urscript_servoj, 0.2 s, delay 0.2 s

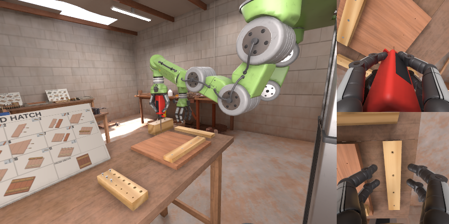R joints -8 16 71 16 134 128 -127, 598 -120 84, 0 0 -100, 0 -100 0, 61, tips 18 -39 147, 18 38 146, -18 38 147, -18 -38 147. L joints -10 23 77 13 118 151 -20, 594 105 194, 0 0 -100, 85 52 0, 18, tips 21 16 144, 18 -18 145, -18 -16 145, -18 18 145. Torso joints 678. Base. Camera -9 708 364, 65 -73 -21, -75 -66 -6
servoj([-0.1470, 0.2740, 1.2337, 0.2769, 2.3446, 2.2371, -2.2182]) # right
rq_move(133) # right
set_thumb([0.018, -0.039, 0.147]) # right
set_index([0.018, 0.038, 0.146]) # right
set_middle([-0.018, 0.038, 0.147]) # right
set_ring([-0.018, -0.038, 0.147]) # right
servoj([-0.1794, 0.4083, 1.3518, 0.2277, 2.0523, 2.6306, -0.3575]) # left
rq_move(219) # left
set_thumb([0.021, 0.016, 0.144]) # left
set_index([0.018, -0.018, 0.145]) # left
set_middle([-0.018, -0.016, 0.145]) # left
set_ring([-0.018, 0.018, 0.145]) # left
set_torso([0.678])
set_base([0.000, 0.000, 0.0000])

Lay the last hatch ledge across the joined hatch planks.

servoj([-0.1467, 0.2524, 1.2200, 0.2978, 2.3608, 2.2116, -2.2023]) # right
set_thumb([0.019, -0.038, 0.147]) # right
set_index([0.018, 0.038, 0.147]) # right
servoj([-0.1800, 0.4066, 1.3573, 0.2257, 2.0497, 2.6331, -0.3590]) # left
rq_move(249) # left
set_thumb([0.018, -0.014, 0.127]) # left
set_index([0.018, 0.026, 0.116]) # left
set_middle([-0.018, 0.026, 0.116]) # left
set_ring([-0.018, -0.024, 0.117]) # left
